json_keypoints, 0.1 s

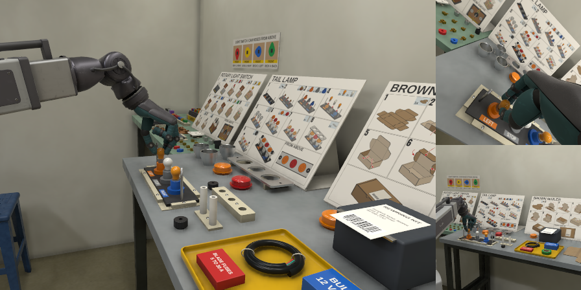R 572 372 73, 1 1 -100, 96 29 1, 14, tips 15 31 122, 24 60 122, 6 61 123, -8 29 64, -17 31 57. Base. Camera 638 -459 282, 10 97 -23, 100 -9 3
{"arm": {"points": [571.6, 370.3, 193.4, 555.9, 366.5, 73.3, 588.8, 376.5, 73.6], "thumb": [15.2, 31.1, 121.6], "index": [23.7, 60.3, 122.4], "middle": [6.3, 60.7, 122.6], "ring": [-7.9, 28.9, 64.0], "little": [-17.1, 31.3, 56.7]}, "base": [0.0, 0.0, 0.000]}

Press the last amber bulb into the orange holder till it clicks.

{"arm": {"points": [571.3, 370.2, 187.7, 562.3, 368.4, 67.7, 581.9, 374.4, 67.8], "thumb": [18.7, 56.5, 111.1], "index": [21.6, 48.3, 119.0], "middle": [5.6, 48.9, 117.4], "ring": [-8.6, 29.5, 62.8], "little": [-16.7, 31.3, 58.2]}, "base": [-0.2, 0.1, 0.000]}
